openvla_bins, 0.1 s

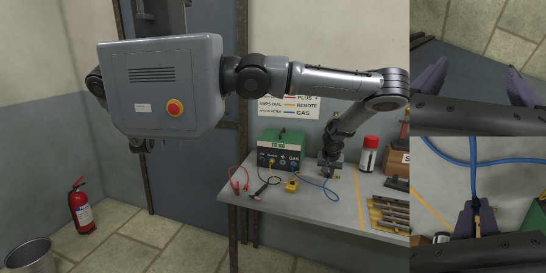R 557 170 1082, 24 72 65, -89 -10 45, 13. L -203 72 1465, 6 94 34, -96 -4 29, 94. Base. Camera 1379, -6 -94 -34

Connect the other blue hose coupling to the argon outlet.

133 126 133 128 128 128 0 128 128 128 128 128 128 255 128 128 128
